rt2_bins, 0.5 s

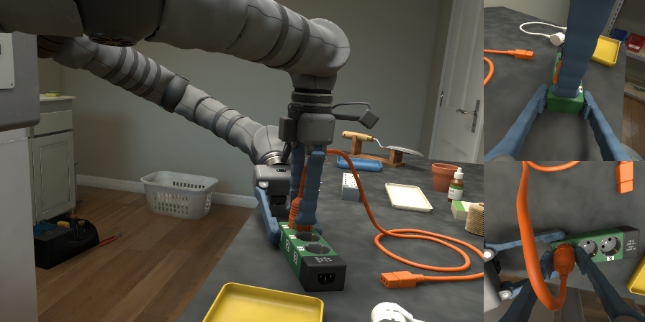R 566 158 68, 0 0 -100, 35 -94 0, 35. L 559 168 24, 31 -86 -41, -94 -34 0, 54. Camera 578 -484 284, -17 96 -21, 98 19 6

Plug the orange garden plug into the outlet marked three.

0 128 128 135 128 127 127 254 128 128 128 128 128 128 165
